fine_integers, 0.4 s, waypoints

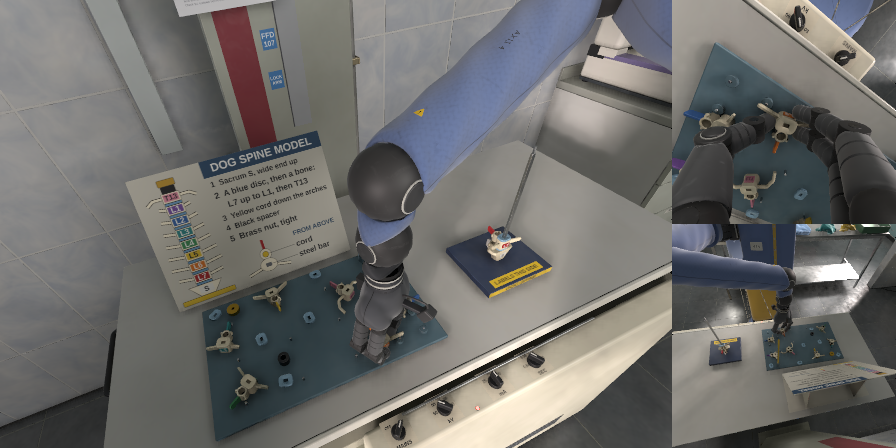R 534 7 32, 0 -1 -100, -43 90 0, 21, tips 0 -22 176, 15 20 177, -15 22 178. Base. Camera 264 183 616, 69 -27 -67, -44 -89 -9
53437,671,3174,6922,-30592,78,2069,0,-2232,17597,1517,1993,17715,-1517,2181,17758,0,0,0

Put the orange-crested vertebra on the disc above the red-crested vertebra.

53435,671,3902,6907,-30592,76,352,0,-1719,17450,1517,1632,17674,-1517,1601,17613,1,-1,-2
